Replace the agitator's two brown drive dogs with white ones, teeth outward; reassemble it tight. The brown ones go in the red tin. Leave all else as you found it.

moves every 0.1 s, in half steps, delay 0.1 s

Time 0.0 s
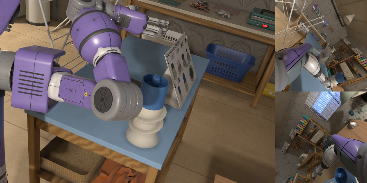C531 R522563465558510580579513441096t515488623i521606624m504606625r487607622e505592386 L382614517596507472473488405096t515512623i521394624m504394625r487393622e297662466

hold
B500500498
B500498491
B500497482
B500495472
B500493463
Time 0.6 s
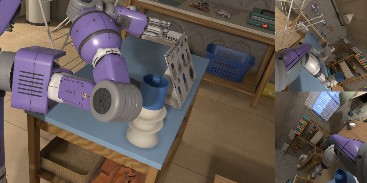C531 R524563460561510578577513438096t515488623i521606624m504606625r487607622e505592381 L386614518595507469470488406096t515512623i521394624m504394625r487393622e300662471

B500491454
B500490446
B500489440
B500488434
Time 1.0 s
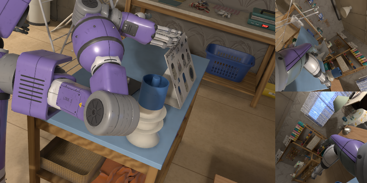C531 R533563443571510569568513428096t515488623i521606624m504606625r487607622e502592365 L404614519589507456457488411096t515512623i521394624m504394625r487393622e313662485

B500487427
B500486424
B500485418
B500485417
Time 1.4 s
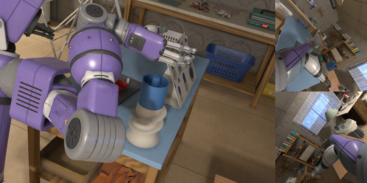C531 R539563418583510555554513417096t515488623i521606624m504606625r487607622e496592350 L426614516580507440441488420096t515512623i521394624m504394625r487393622e328662498

B499485414
B499484414
B499484414
B500485417
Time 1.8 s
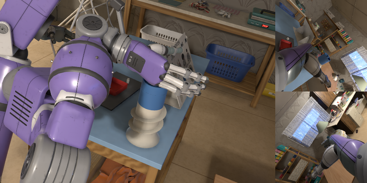C531 R540563379595510530529513405096t515488623i521606624m504606625r487607622e478592323 L458614504560507421421488439096t515512623i521394624m504394625r487393622e363662515

B500486420
B500486422
B500487427
B500488434
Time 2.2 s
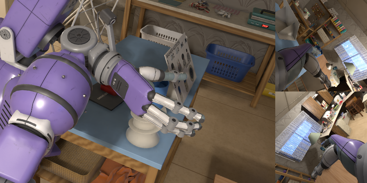C531 R533563347599510508506513401096t515488623i521606624m504606625r487607622e459592307 L482614488540507409410488459096t515512623i521394624m504394625r487393622e391662520

B500489441
B500490447
B500492455
B500494465
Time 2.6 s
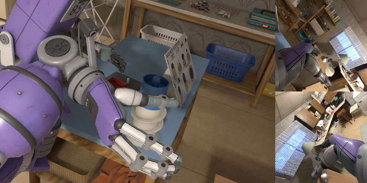C531 R523563326599510491490513401096t515488623i521606624m504606625r487607622e445592299 L497614473525507403404488475096t515512623i521394624m504394625r487393622e411662520

B500495473
B500497481
B500498491
hold
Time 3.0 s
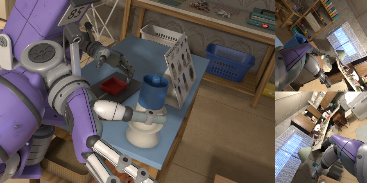C531 R518563317598510484483513402096t515488623i521606624m504606625r487607622e440592297 L502614466518507402402488481096t515512623i521394624m504394625r487393622e418662519

hold
hold
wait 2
E510501
E531502
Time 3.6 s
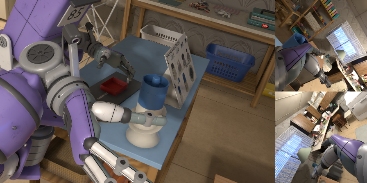C531 R518563317598510484483513402096t515488623i521606624m504606625r487607622e440592297 L502614466518507402403488481096t515512623i521394624m504394625r487393622e418662519

E560504
E592507
E620509
E644511
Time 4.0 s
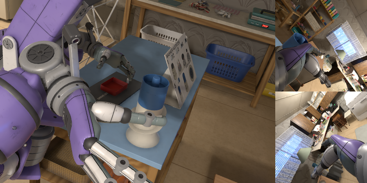C531 R518563317598510484483513402096t515488623i521606624m504606625r487607622e440592297 L502614466518507402403488481096t515512623i521394624m504394625r487393622e418662519

E660512
E668512
E666512
E658512
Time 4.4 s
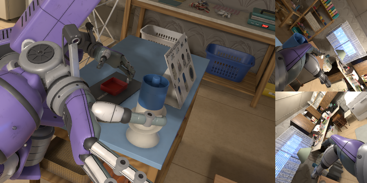C531 R518563317598510484483513402096t515488623i521606624m504606625r487607622e440592297 L502614466518507402403488481096t515512623i521394624m504394625r487393622e418662519

E642511
E618509
E587506
E553503
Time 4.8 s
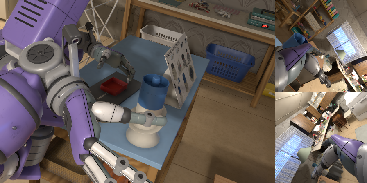C531 R518563317598510484483513402096t515488623i521606624m504606625r487607622e440592297 L502614466518507402403488481096t515512623i521394624m504394625r487393622e418662519

hold
hold
hold
hold
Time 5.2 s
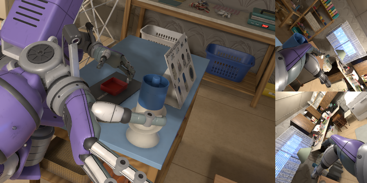C531 R518563317598510484483513402096t515488623i521606624m504606625r487607622e440592297 L502614466518507402403488481096t515512623i521394624m504394625r487393622e418662519

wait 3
Rt500497499i500504498m500501499
Rt500490495i500512494m500508496r500504498
Rt500482489i500519488m500514491r500512493
Rt500480486i500522485m500516489r500516490
Rt500486488i500515488m500515488r500516488
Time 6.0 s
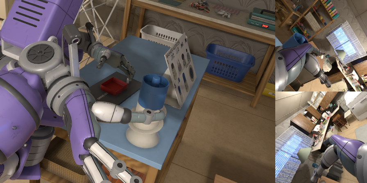C531 R518563317598510484483513402096t515471613i521622615m504619617r487617616e440592297 L502614466518507402403488481096t515512623i521394624m504394625r487393622e418662519

Rt498492493i500508492m500511491
Rt497497497r500509492
Rt500499499
Rm500501499r500503497
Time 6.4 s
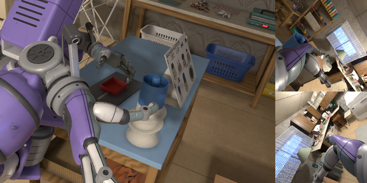C531 R518563317598510484483513402096t513464607i521630607m504630608r487630605e440592297 L502614466518507402403488481096t515512623i521394624m504394625r487393622e418662519

Li499500500m500505500r500501500
Li497500500m500529496r500518501
Li495500500m501553477r501547490
Li495500500m502553460r502563461
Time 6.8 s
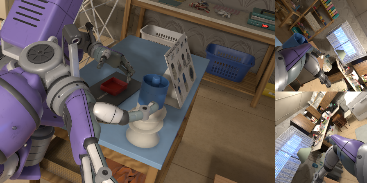C531 R518563317598510484483513402096t515464607i521630607m504630608r487631604e440592297 L502614466518507402403488481088t515512623i518395624m504424620r488415622e418662519

Lm502532455r502545450
Lr502518456
Lm500501489r501502479
Lm500500497
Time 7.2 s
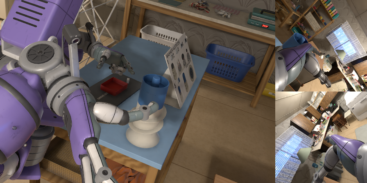C531 R518563317598510484483513402096t515464607i521630607m504630608r487631604e440592297 L502614466518507402403488481072t515512623i515395624m506456576r490460568e418662519

hold
hold
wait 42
R519498511503488505500e497492504 L518496516511500499500t500495502i500510502
R541498525505476511500e500486504 L542494533524502500500t500490502i500516502
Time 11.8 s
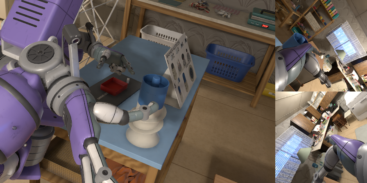C531 R518563317598511485483513402096t515464607i521630607m504630608r487631604e440592297 L502614466518507402402488481072t515512623i515395624m506456575r490460567e418662519

R564502541508462516500e527490496 L567490552540504501500t500488501i500516501
R579506553509450518500 L582488565549504501500t500488500i500511500
R586518565510442515500 L591486570555504500500t500492500i500510500
R588532573509440514500 L593488571558504501500i500505500
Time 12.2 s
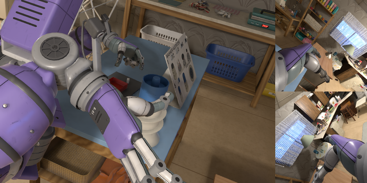C531 R531564328596522514510518402096t515464607i521630607m504630608r487631604e445590296 L516613478515535408402493482048t515498627i515414625m506456575r490460567e430651526

R583544580507442510500 L592490567560504500500t500497498i500504500
R577550583505444506500 L585496562557504499500t500492500i500502500
R573558589504446505500 L576510548558504501500t500497500i500505500m500500499r500500499
R570564591505446502500 L561524531555506503500t501482499i502521497m500500497r500500497
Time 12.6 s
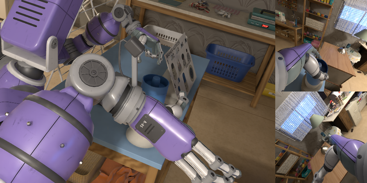C531 R547574346581527552547524415096t515464607i521630607m504630608r487631604e461597293 L534613492511569429401499484039t515492625i515419626m506456575r490460567e450634528

R561568591505450502500 L538534511541506503500t500498500i500500499m500501500r500500499
R552570590504452500500 L518534496528504502500t499498500i499494500r500500501
R545576594504452498500 L506524493516502501500t499504500m500500501
R541582596505454496500 Lr500500501
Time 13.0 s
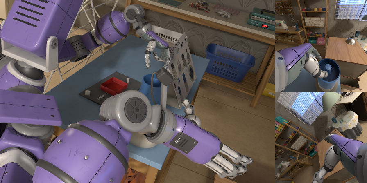C531 R560589369554525580576527441096t515464607i521630607m504630608r487631604e473604293 L541620495506586450401500488033t515486625i515420625m506457574r490460566e458628525

R536584594506458495500
R528584595506458495500
R524586597506460493500
R519586595506462493500
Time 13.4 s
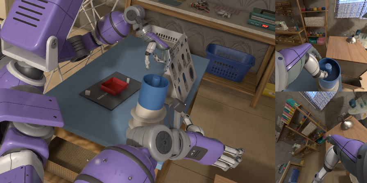C531 R565606389529520594591526467096t515464607i521630607m504630608r487631604e483607295 L541620495506587451401500488034t515486624i515420625m506456574r490460566e458628525

R515590597506464493500
R512590596507464492500
R508588596506464490500
R506588597506466490500
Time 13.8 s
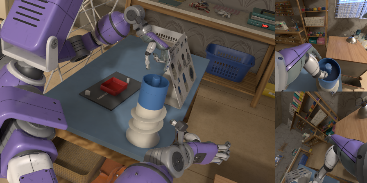C531 R566624409504514599597521493096t515464607i521630607m504630608r487631604e499615301 L541620495506587451401500488034t515486624i515420625m506456574r490460566e458628525

R503590600508468489500
R501588599508468489500
R497586597508468489500
R494584600508470489500
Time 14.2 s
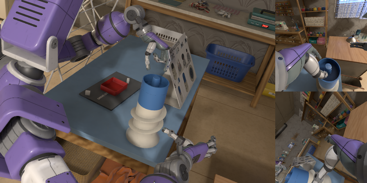C531 R565642430481509598598513518096t515464607i521630607m504630608r487631604e513629314 L541620495506587451401500488034t515486624i515420625m506456574r490460566e458628525

R492582599508472489500
R488582601510470489500e555546593
R485580604511468486500e557532606
R484574605511470486500e550528614
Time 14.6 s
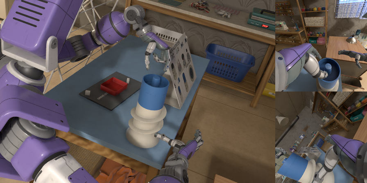C531 R562659450460504592592503540096t515464607i521630607m504630608r487631604e525638334 L541620495506587451401500488034t515486624i515420625m506456574r490460566e458628525

R477566604510472489500e542524620
R470558601510472489500e532520622
R474544581508476489500e517520605
R480530556506484493500e507514576
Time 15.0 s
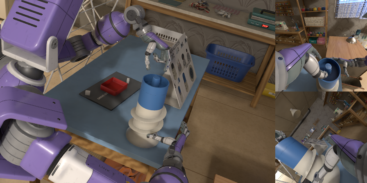C531 R555671470442502582581491557096t515464607i521630607m504630608r487631604e531643359 L541620495506587450401500488034t515486624i515420625m506456574r490460566e458628525

R491514527503492496500e503506539
R498504510
hold
hold
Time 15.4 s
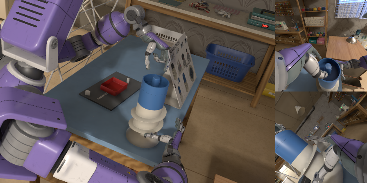C531 R554673473439502580579489560096t515464607i521630607m504630608r487631604e532644364 L541620495506587450401500488034t515486624i515420625m506456574r490460566e458628525

R491500513
R482500526498498501500
R474500534
R474500534500498500500
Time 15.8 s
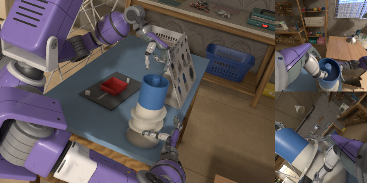C531 R551673477439502579579490561096t515464607i521630607m504630608r487631604e532645365 L541620495506587450401500488034t515486624i515420625m506456574r490460566e458628525

R474500534
R474500534
R477500531
R478502528
